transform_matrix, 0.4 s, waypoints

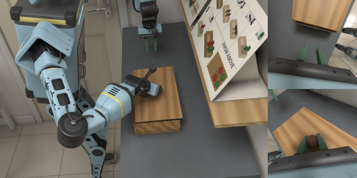R 420 -195 112, 42 60 -68, 82 -57 0, 33. L 413 48 157, 0 -10 -99, -100 -3 1, 29. Camera 410 -1194 1038, -7 73 -68, 99 -1 -10
right matrix: 0.386 0.823 0.416 0.420 0.559 -0.568 0.605 -0.195 0.734 -0.001 -0.679 0.112; gripper: 0.033
left matrix: 0.026 -1.000 -0.003 0.413 -0.994 -0.026 -0.104 0.048 0.104 0.006 -0.995 0.157; gripper: 0.029

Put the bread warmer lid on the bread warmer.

right matrix: 0.385 0.823 0.418 0.408 0.557 -0.568 0.606 -0.195 0.736 0.000 -0.677 0.110; gripper: 0.023
left matrix: 0.021 -1.000 -0.007 0.413 -0.995 -0.020 -0.100 0.047 0.100 0.009 -0.995 0.157
